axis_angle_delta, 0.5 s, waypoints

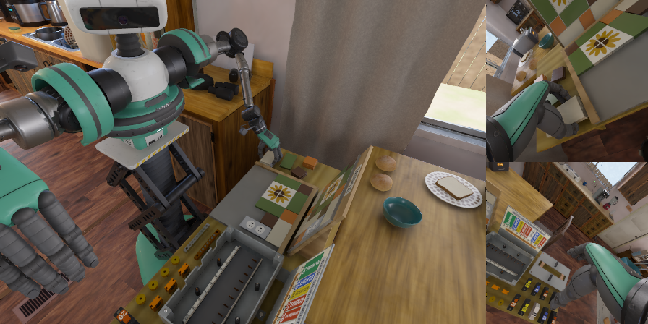R 408 -435 1291, 0 -1 -100, 100 0 0, 96, tips 15 -12 123, 21 106 124, 4 106 125, -13 107 122, -28 104 102. L 332 336 830, 0 1 -100, -100 -5 0, 49, tips 15 -13 125, 24 -77 126, 7 -78 126, -10 -40 66, -21 -39 59. Base. Camera 680 -458 1556, -39 64 -66, 85 53 2

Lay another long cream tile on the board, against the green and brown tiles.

right position: 0.0 0.0 0.0
left position: 0.2 -1.0 1.8; rotation: 0.02 -0.05 -1.00 3.2; gripper: 3.2; thumb: 0.2 -2.4 -0.5; index: -0.2 1.1 -0.2; middle: -0.1 1.1 -0.3; ring: 0.0 0.0 -0.5; little: 0.1 0.0 -0.3
base: 0.0 0.0 0.0
